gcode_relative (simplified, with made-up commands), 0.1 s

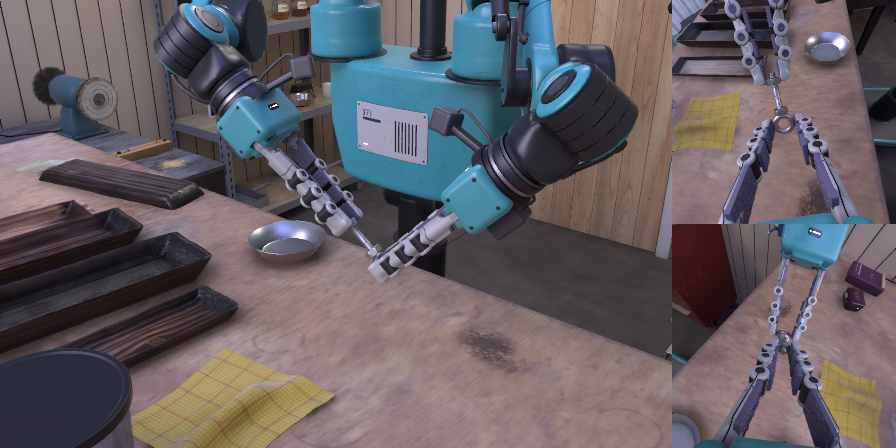R 616 342 142, -18 69 -70, 95 30 4, 15. L 598 407 99, 19 -68 -71, -96 -26 0, 30. Camera 1123 827 443, -66 -63 -41, -68 73 -3

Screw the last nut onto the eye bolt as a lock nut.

T1 G91 G1 X-1.1 Y3.7 Z-2.8 A-0.8 B3.6 C-3.5 S0.3
T2 G91 G1 X0.0 Y0.0 Z0.0 A0.0 B0.0 C0.0 S20.4
